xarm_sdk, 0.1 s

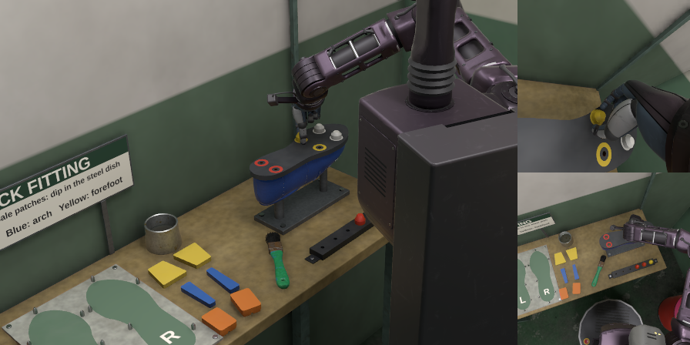R 566 -15 160, 1 0 -100, 96 -29 1, 18, tips 11 17 104, 14 60 105, 6 36 58, -8 34 50, -18 34 45. Base. Camera -838 569 959, 82 -28 -50, -35 -93 -5
arm.set_servo_cartesian([565.7, -15.2, 160.4, 179.4, -0.1, 73.1])
arm.set_gripper_position(194)
arm.move_thumb(10.6, 17.3, 103.8)
arm.move_index(13.8, 60.4, 105.1)
arm.move_middle(5.6, 36.3, 57.7)
arm.move_ring(-8.1, 33.7, 50.2)
arm.move_little(-18.4, 33.5, 44.8)
base.move(0.0, 0.0, 0.0)

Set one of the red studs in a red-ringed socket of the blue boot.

arm.set_servo_cartesian([564.9, -15.3, 168.7, 179.5, -0.2, 74.9])
arm.set_gripper_position(197)
arm.move_thumb(12.0, 17.9, 104.3)
arm.move_index(13.1, 60.4, 105.1)
arm.move_middle(5.6, 36.6, 60.8)
arm.move_ring(-8.2, 33.9, 51.6)
arm.move_little(-17.4, 33.1, 48.8)
base.move(0.0, 0.1, 0.0)
